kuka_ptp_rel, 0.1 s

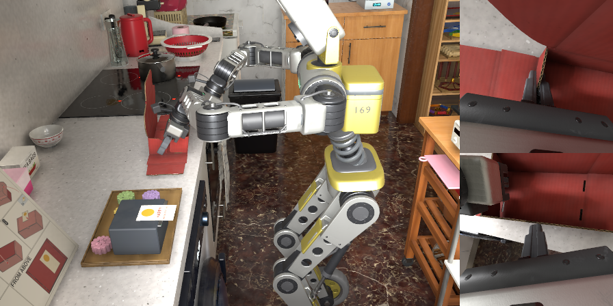R joints 85 40 -83 122 -121 75 -123, 460 -65 61, 52 26 -81, 45 -89 0, 0. L joints 92 20 -98 93 -121 78 -96, 553 53 21, 54 6 -84, 12 -99 0, 3. Torso joints 369. Base. Camera 174 1308 684, 11 -88 -47, -99 -10 -5

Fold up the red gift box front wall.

L: PTP_REL {A1 -0.04, A2 -0.12, A3 -0.56, A4 0.61, A5 -1.54, A6 0.31, A7 1.12}
L: GRIP(0.0)
